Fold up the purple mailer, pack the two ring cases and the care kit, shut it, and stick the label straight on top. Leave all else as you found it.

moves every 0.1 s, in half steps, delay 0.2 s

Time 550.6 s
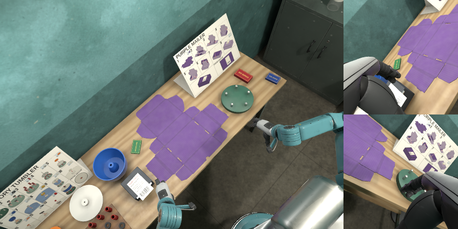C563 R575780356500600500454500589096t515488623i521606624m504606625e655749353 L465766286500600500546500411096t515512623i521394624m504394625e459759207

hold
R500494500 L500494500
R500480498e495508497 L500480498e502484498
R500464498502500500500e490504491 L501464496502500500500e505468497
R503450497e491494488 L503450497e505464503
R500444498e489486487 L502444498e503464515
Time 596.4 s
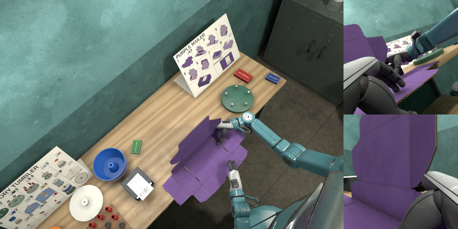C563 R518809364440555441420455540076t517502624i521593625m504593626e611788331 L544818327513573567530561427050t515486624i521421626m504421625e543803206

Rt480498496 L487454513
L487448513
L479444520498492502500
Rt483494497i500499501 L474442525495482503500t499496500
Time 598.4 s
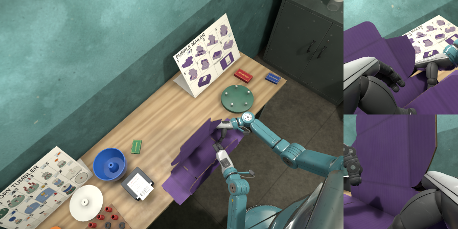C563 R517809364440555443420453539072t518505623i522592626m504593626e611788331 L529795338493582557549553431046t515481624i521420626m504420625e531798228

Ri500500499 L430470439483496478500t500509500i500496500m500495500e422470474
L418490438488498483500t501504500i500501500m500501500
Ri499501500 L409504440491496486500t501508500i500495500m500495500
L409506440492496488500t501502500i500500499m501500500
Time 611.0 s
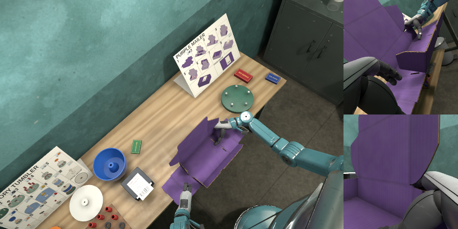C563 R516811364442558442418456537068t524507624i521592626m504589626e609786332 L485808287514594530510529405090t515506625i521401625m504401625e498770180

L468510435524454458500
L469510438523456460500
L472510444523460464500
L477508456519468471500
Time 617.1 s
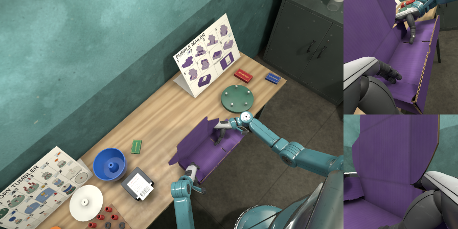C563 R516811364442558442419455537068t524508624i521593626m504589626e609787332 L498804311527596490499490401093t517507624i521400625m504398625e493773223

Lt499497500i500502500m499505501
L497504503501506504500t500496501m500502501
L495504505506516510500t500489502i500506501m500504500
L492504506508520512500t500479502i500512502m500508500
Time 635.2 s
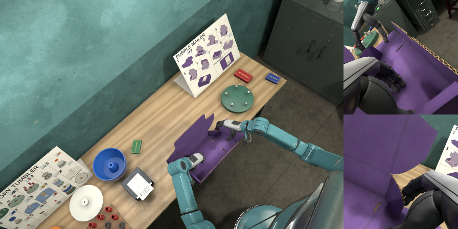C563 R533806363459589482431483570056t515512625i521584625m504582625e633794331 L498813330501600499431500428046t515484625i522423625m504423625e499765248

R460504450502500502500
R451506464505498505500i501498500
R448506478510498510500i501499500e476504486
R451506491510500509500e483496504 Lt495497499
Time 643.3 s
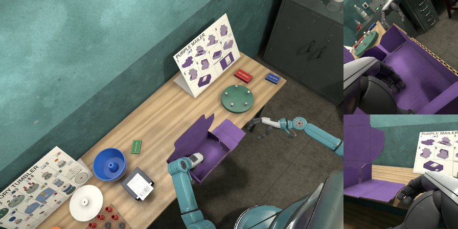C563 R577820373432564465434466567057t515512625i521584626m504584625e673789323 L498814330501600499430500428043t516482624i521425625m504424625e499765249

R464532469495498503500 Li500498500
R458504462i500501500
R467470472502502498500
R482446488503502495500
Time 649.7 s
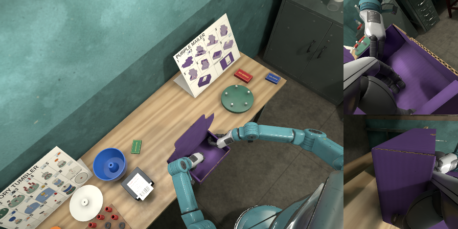C563 R521810365446564554429499430006t512536623i521557624m504558624e632782347 L498814331501600500431500428043t516482624i520424625m503424625e500765249

R500538502
R500536502502500498500t504505499i500497499
R500536502t504507498i500496499m501499500
L498532491
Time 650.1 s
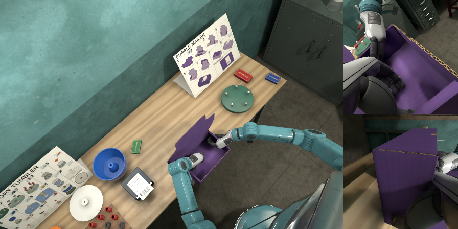C563 R521811365446565554429499430007t513535623i521556624m504558624e632782347 L498814330501600500431500428043t516482624i520424625m503424625e500765249

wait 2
R504526501504500499500t502505499i500498499
R506516499503500497500t501501500i500499500
R509502496499500494500t500499500i500501500m500501500
R512486492496500491500t500498500m500502500
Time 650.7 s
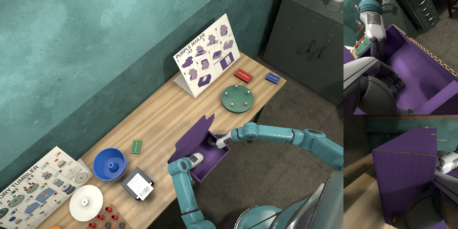C563 R521811365448566554428500430007t513535623i521556625m505558624e632782347 L498814330501600500431500428043t516482624i520424625m503423625e500765249

R516462485487502485500t500498500i500501500m500502500
R519442480477502476500t500500499i500498499m500499500 L498530491
R513436480465500465500t500497500i500502499m500503500
R503438486456502459500t500498500i500501499m500502500
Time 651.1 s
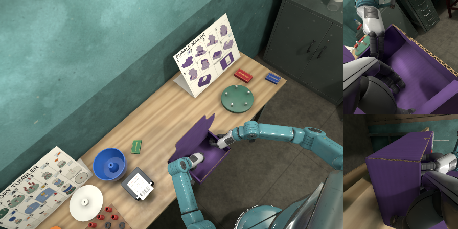C563 R525804361457577547428502431010t513533623i521558625m505559624e630778350 L498814330501600500430500428043t516482624i521424625m504423625e499765249

R496438491455512463500t501495501i500507500m500506500
R494440490457524474500i500506501m500504501
R490442491460540487500t502496501i500506501m500504501 L500530492
R487444495466552496500t501497501i500504501m500503501
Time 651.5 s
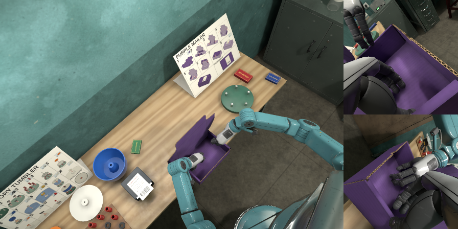C563 R526793358478594526424500435018t513530624i521562624m505563624e618768355 L498814330501600500430500428043t516482624i521424625m504423625e500765249

R486446497469558501500
R486446497469560503500t501498500i500502500m500502500
R487446495469562503500
R487444495469562503500t500498500i500501500m500502500
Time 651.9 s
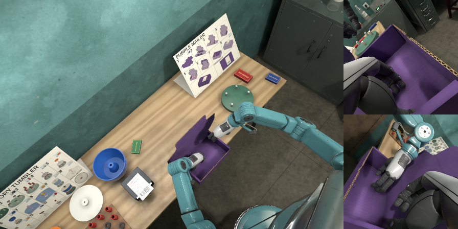C563 R524779356486599505404488474026t515526625i521567625m504567625e616767355 L498814331501600500430500428043t516482624i521424625m504424625e500765249

R482432496472560506500i500501500
R480420497475560511500t500498500i500502500m500502500
R476408497480562516500
R472404498481564518500t500498500i500502500m500502500
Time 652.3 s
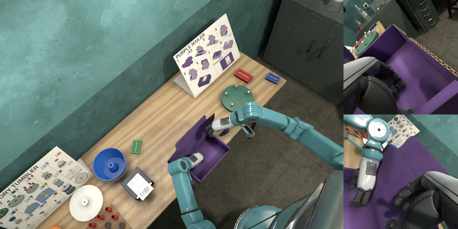C563 R521764354480598492404482520029t515525625i521569625m504569625e611765354 L498814331501600500430500428043t516482624i521424625m504424625e500765249

R469404499481562518500
R467412503484558517500e443456491
R458438521489542512500e459448501
R448468539495522505500e479446510
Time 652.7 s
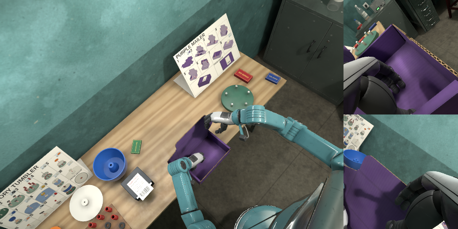C563 R515744354464593492425476562033t515523624i521571625m504571625e600758352 L498814331501600500430500428043t516482624i521424625m504424625e499765249

R445492553e489452512
R449510554500502502500t500502500e492472506
R465538537503500505500t500501500i500499500m500499500
R486562515508498508500t500502500i500497500m500497500
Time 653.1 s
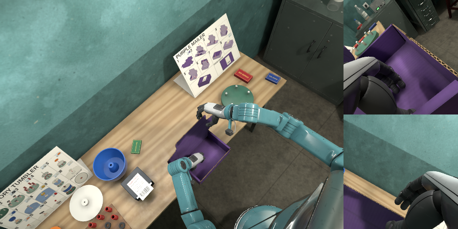C563 R504740363461592494433476570033t515523624i521571625m504571625e596748354 L498814331501600500430500428043t516482624i521424625m504424625e499766249

R499574504510498509500t501505499m500498499
R502572500508500508500t500502500m500498500
R497562503508500508500t500503500i500498500m500499500
R492550506508498508500t501512497i500492498m500496499
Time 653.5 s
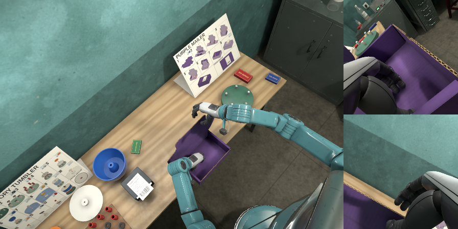C563 R503751365457590498434469568027t515526624i521568625m504569625e601758353 L498814331501600500430500428043t516482624i521424625m504424625e499766249

R489540512506498508500t500503500i500496500m500496500
R489538514508500510500i500497500m500496500
R489532514520500521500t499494502i500499501m500497501
R487526513534500532500t500504499i500497500m500499500
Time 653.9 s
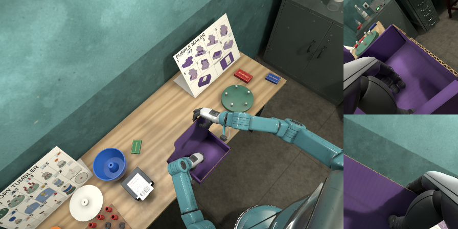C563 R501761367450587504436460565018t516531624i521563625m505565625e605765351 L498814331501600500430500428043t516482624i521424625m504424625e499766249

R486526515542500540500t501520494i499490497m500496498
R483532519547500546500t503532487i499483493m500492496
R478538526547500546500t502531486i499483492
R473536529546500543500t501522490i500485494m500493498
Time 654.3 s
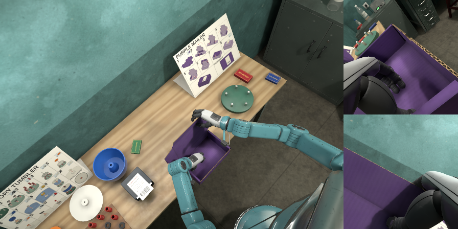C563 R499763369432570522448433553010t517535623i521558624m505561624e612777345 L498814330501600500431500428043t516482624i520424625m503424625e499766249

R473536529539500538500t500514494e447564363
R480534526532500530500t499511495i499484494m500495498e420538346
R483538523528500523500t498509497i498487495m500497499e408502366
R483544521520500519500t498505499i499489496m500498499
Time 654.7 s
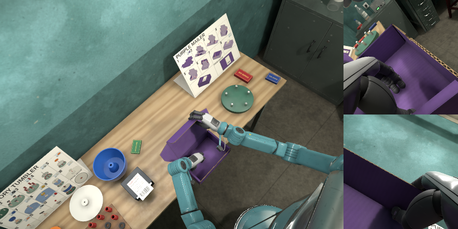C563 R493768375415536539472408526000t519547619i522558624m504557623e604789322 L498814330501600500431500428043t516482624i520424625m503424625e499765249

R481548520511500513500t497503499
R486536517500502502500t499501500i500493498m500498499e479484501
R499508506488502489500t500499500i499498499m500498499e525514518
R512482492480502481500t500498500i499499499m500499499e565530548
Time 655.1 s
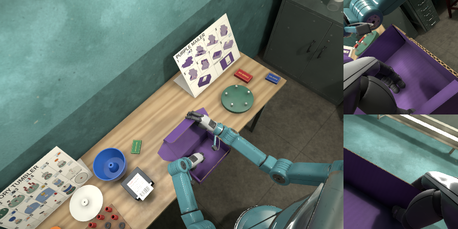C563 R490773379412524541481403516000t519549618i522560625m504559624e592784313 L498814330501600500430500428043t516482624i521424625m503423625e499765249

R518464484474502478500t500497500i499500499m500500499e584518589
R519462480471502475500t499499500i500499499m500499499e578488618
R517462481473502475500t499500500i500499500m500501500e554462613
R512466484475500476500t499498500i500503500m500503500
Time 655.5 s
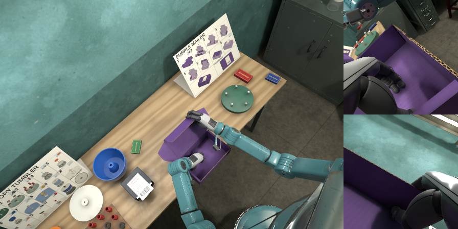C563 R492769376417541538469410530000t520545619i520561624m504559623e607787329 L498814331501600500430500428043t516482624i521424625m503424625e499765249

R507464489476498478500t498489502i500509500m500508501
R504462493478500481500t497490503i500507501m500504501
R503464495480500479500t497483503i500508501m500508501
R510466494480500479500t497485503i500502501m500504501
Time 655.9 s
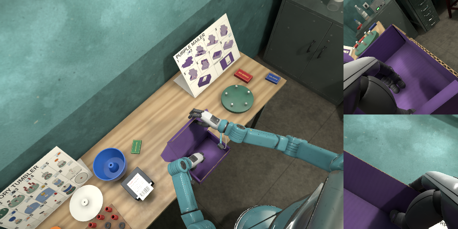C563 R496761372427562528454424547017t517534622i521567625m504565624e610778343 L498814331501600500430500428043t516482624i521424625m504424625e499765249

R527458482479498483500t498484501i500504500m500507501
R548450470477496484500t499497501i500501500m500503501e513468534
R560448462476494486500t500499500i501504500m500505500e519470533
R562450463476494488500m500503500
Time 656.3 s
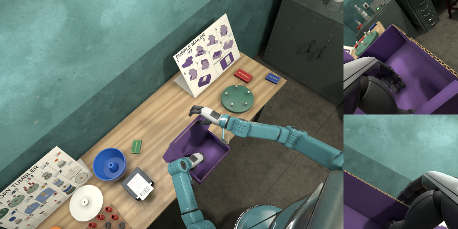C563 R502752368435574517445438556039t514517624i521572625m504571625e610770350 L498814331501600500430500428043t516482624i521424625m504424625e499765249

R552460471481494492500i500503500
R537472480485496493500m500501500
R519486490
R505494497
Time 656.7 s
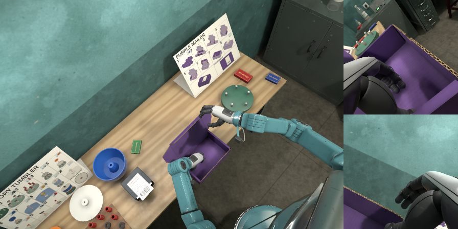C563 R513744361439579505439449561040t515519624i521575625m504574625e612766354 L498814331501600500430500428043t516482624i521424625m504424625e499765249

hold
hold
hold
hold
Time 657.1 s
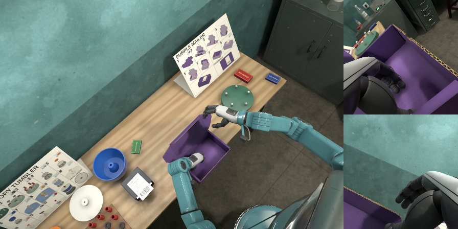C563 R515743360440580503439451562041t515519624i521575625m504575625e612765354 L498814331501600500430500428043t516482624i521424625m504424625e499765249

hold
R497504503
hold
hold
R495502503
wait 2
L499526494498490498500t499501501
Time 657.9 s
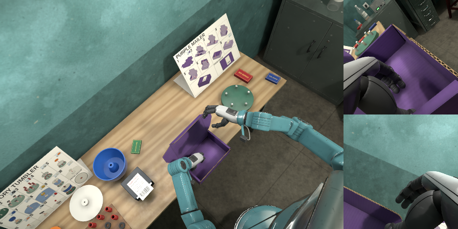C563 R514743360440580503439451562041t515519624i521575625m504575625e612765354 L498814331501600500430500428043t516482624i521424625m504424625e499765249

L500524498502476492500t499502501i501498501m501498501
L503518503507462489500t500503501i500497501m500497501
L507514506511450486500t501503501i500497500m500497500
L510508509517442481500t503504501i500497500m500497500
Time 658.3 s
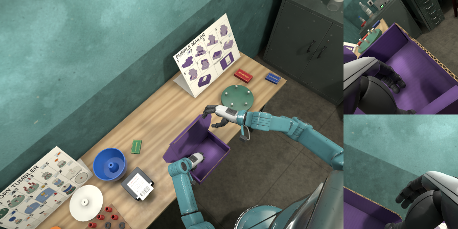C563 R514743360440580503439451562041t515519624i521575625m504575625e612765354 L498813331504600502442504418048t513485624i521422626m504422626e499768245

L512504509519438480500
L514502511519438480500t508501501i500497500m500497500
L514498511519438480500t509501500i500497500m500497500
L511496513519440482500t508502500i500497500m500497500
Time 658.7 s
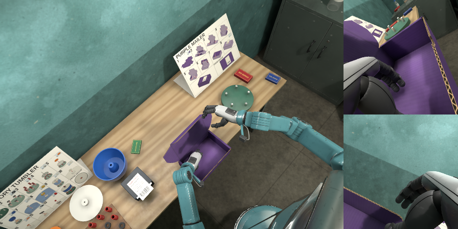C563 R514743360440580503439451562041t515519624i521575625m504575625e612765354 L500812334511598516482518403057t511490624i521419626m504419626e500777234

L509494514520440484500i500497500m500497500
L506494520520442492500
L498496526519446498500t500501500
L487498532512460501500t497500500e545522520
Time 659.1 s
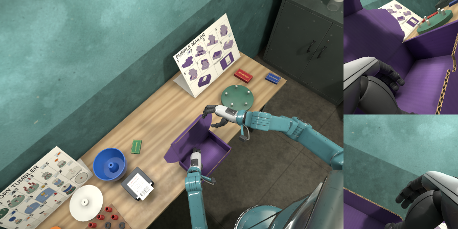C563 R514743360440580503439451562041t515519624i521575625m504575625e612765354 L502810338511594533525530408062t519492624i521415626m504415626e510787229

L475500535508476502500t496499500e510498527
L464502539503490503500e489482532
L457504544t498499500e483474539
L452504547t498500500e483468545
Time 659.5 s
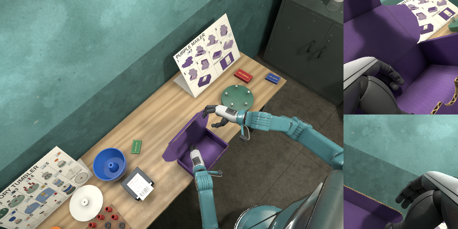C563 R514743360440580503439451562041t515519624i521575625m504575625e612766354 L497810345503591540542536417061t516491624i521415626m504415626e514788235

L450504546e485464548
L456504541e488466542
L464504533t499502500e492470537
L479504520e497482522
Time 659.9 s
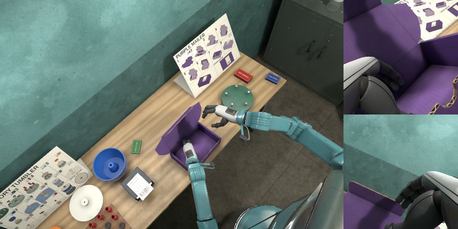C563 R514743360440580503439451562041t515519624i521575625m504575625e612765354 L487810355503592540542535417059t515490624i521415626m504416625e510781244

Le501494506
Lt499503500
hold
Lm500498499
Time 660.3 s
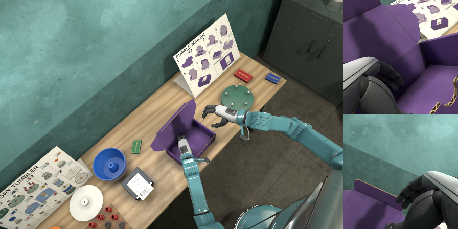C563 R514743360440580503439451562041t515519624i521575625m504575625e612765354 L485810357502591540542536417060t515490624i521415626m504416626e510778247

R507504506498504498500m500501500 L507496497502498500500
R522512513497510497500 L516480493502494500500t499504500
R539520525493518494500t500498500i500502500m500502500 L524454487500494500500t500502500
R554528535492526492500 L528432484497496497500t501499500m500501501
R564534541490532490500t500496500i500503500m500503500 L525418479491502494500e468476495
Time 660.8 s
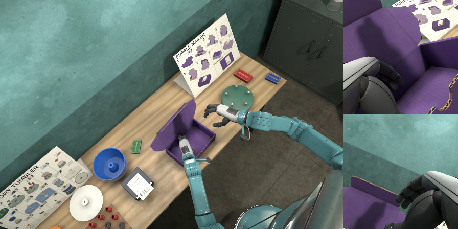C563 R520746364443582506443455569043t515518624i521576625m504576625e615767355 L488804355501591540545536418064t514493624i521415626m504414625e511780246

R570538545488534489500 L520406476482512490500e444448502
R573540548486536489500t500496500i500503500m500503500 L507410459478516487500e441444497
R575542550486536489500 L492430435483516484500e450462474
R575540550489538487500t501496500i500504500m500503500 L478454415489512483500e457482447
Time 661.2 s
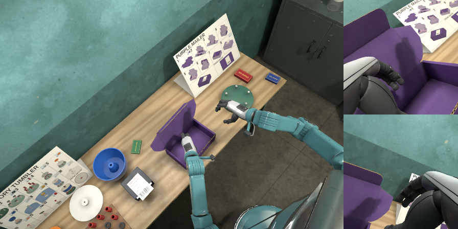C563 R533753372450586511458465583049t515515624i521578625m504579625e622770355 L491788350509595531542525413062t515492624i521415626m504415626e502773245

R575540550489538487500 L467470402494508482500
R575540550487536487500t500497500i500504500m500504500 L464482399496506483500
R575542550487536487500t500498500e536502506 L462484399496506483500
R575542550489538487500t500497500i500503500m500504500e536500506 L462484399496506483500
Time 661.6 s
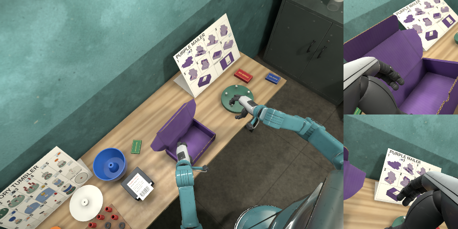C563 R551763384462591515482477596057t515511624i521583625m504583625e630772355 L485780328523594525538515409062t515492624i521415626m504415626e494771232

R575540550489538487500t500497500 L462484397496506483500
R575540550486538489500t500496500i500504500m500503500 L462484397496506483500
R575540550486536489500i500503500 L462484397496506483500
R575540550489536487500t500496500i500504500m500504500 L463486401496504483500
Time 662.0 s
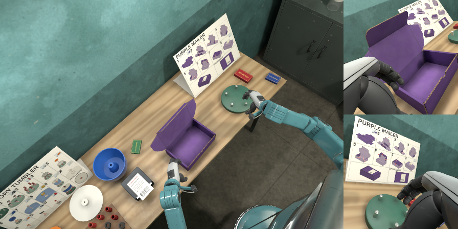C563 R568772395474595515507487599065t515507625i521587625m504587625e637772356 L478776306535591521536508407062t515492624i521415626m504415626e490770216

R574540552489536487500m500503500 L464486406496504483500
R574542552489538487500t500496500i500503500m500504500 L470486417495504485500
R574542552488538489500e522492503 L476490435496504489500
R574540552488536489500t500497500i500503500m500503500 L485494460497502493500
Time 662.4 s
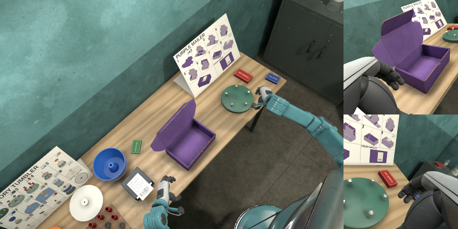C563 R584781405486598511532494594072t515503625i521590625m504591625e642772356 L471773288545588518534502406062t515492624i521415626m504415626e488767202

R576540552486536489500 L492498482
R573540549489536487500t500497500i500503500m500503500
R567538546490534490500
R559530540492528490500t500497500i500503500m500503500
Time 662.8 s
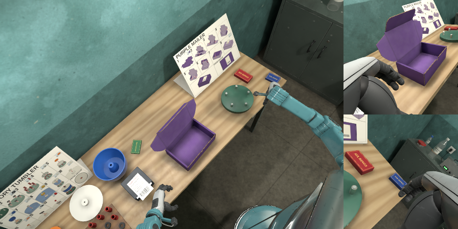C563 R600789416496600504556499583079t515500625i521594626m504594625e645770357 L470773284547587517534500406062t515492624i521415626m504415626e488765199

R546524531494522492500i500502500
R528516521495514495500t500499500
R512508509
hold
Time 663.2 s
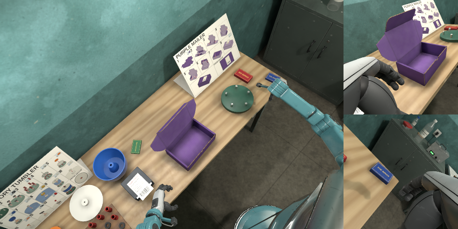C563 R608793421500600500566500575083t515498625i521596626m504596625e645769358 L470773284547587517534500406062t515492624i521415626m504415626e488765199

hold
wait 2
R502498498
hold
hold
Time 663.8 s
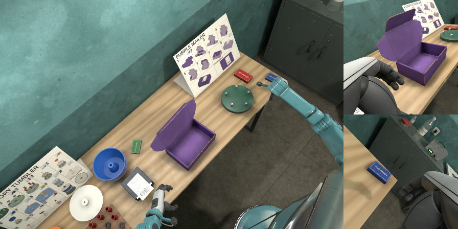C563 R609793421500600500567500575083t515498625i521596626m504596625e645769358 L470773284547587517534500406062t515492624i521415626m504415626e488765199

hold
B504500500
B514500500
B527499500
B540499500
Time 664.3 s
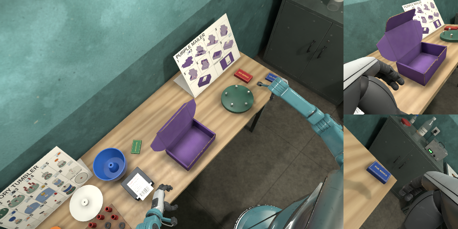C563 R608793422500600500566500575083t515498625i521596626m504596625e644769359 L469772286547587517534500406062t515492624i521415626m504415626e486765201

B551499500
B558499501
B560498501
B558498500
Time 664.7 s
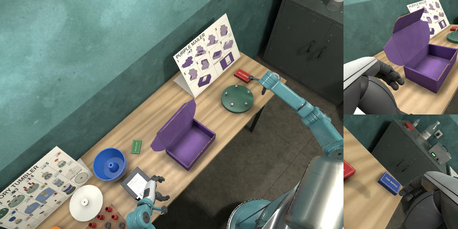C563 R596793435500600500566500575083t515498625i521596626m504596625e629769374 L457773298547587517534500406062t515492624i521415626m504415626e472765216

B553499500
B545499500
B534499500
B520499500
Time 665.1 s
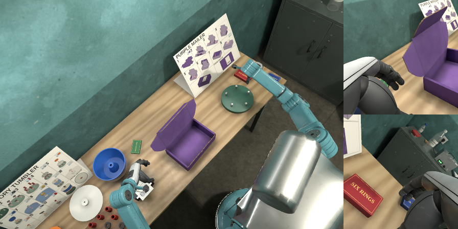C563 R577793455501600499566500575083t515498625i521596626m504596625e613769392 L438773318547587517534500406062t515492624i521415626m504415626e456765233

hold
hold
hold
hold
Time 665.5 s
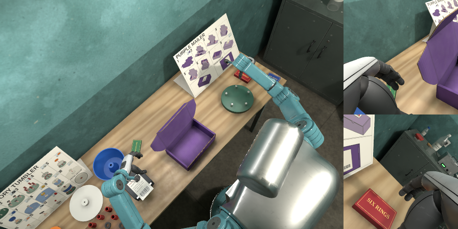C563 R574793459500600500566500575083t515498625i521596626m504596625e610769396 L435773322547587517534500406062t515492624i521415626m504415626e453765237

hold
hold
R500512508
R500526518t500502500i500498500m500498500
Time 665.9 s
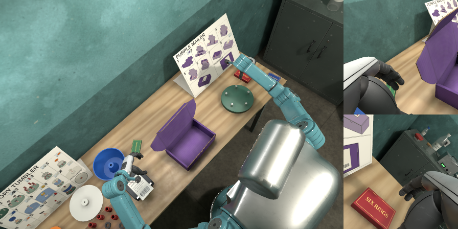C563 R574793459500600500566500575083t515498625i521596626m504596625e610769395 L435773322547587517534500406062t515492624i521415626m504415626e453765237

R500542527t500504500
R501550531t500501500
R502550527t500502500i500499500
R502544519t500506500i500496500m500497500
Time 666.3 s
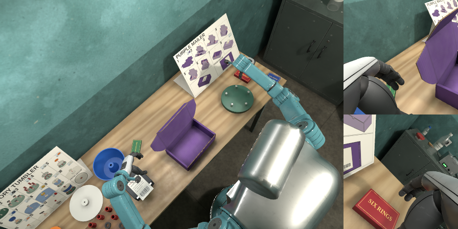C563 R574801464500600499566500575079t515501625i521594626m504594625e608770395 L435773322547587517534500406062t515492624i521415626m504415626e453765237

R500540510t500503500m500496500
R499538504502500502500t500503500i500498500m500498500
R500532502i500499500m500498500
R502526500i500499500m500499500
